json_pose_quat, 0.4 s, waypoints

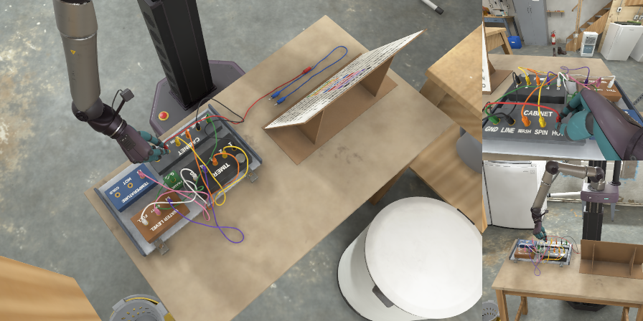R 371 -335 57, 11 54 -83, 97 -24 -3, 0, tips 14 36 125, 16 58 127, 7 44 66, -10 42 59, -22 41 53. Base. Camera 930 -433 1149, -33 21 -92, 63 77 -5
{"arm": {"position": [0.371, -0.335, 0.057], "rotation": [0.189, -0.756, -0.587, -0.220], "gripper": 0.000, "thumb": [0.014, 0.036, 0.125], "index": [0.016, 0.058, 0.127], "middle": [0.007, 0.044, 0.066], "ring": [-0.010, 0.042, 0.059], "little": [-0.022, 0.041, 0.053]}, "base": [0.000, 0.000, 0.000]}

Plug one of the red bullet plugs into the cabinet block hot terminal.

{"arm": {"position": [0.368, -0.335, 0.056], "rotation": [0.190, -0.756, -0.587, -0.219], "thumb": [0.015, 0.047, 0.121], "index": [0.018, 0.047, 0.123], "middle": [0.007, 0.045, 0.064], "ring": [-0.010, 0.043, 0.057], "little": [-0.021, 0.042, 0.052]}}
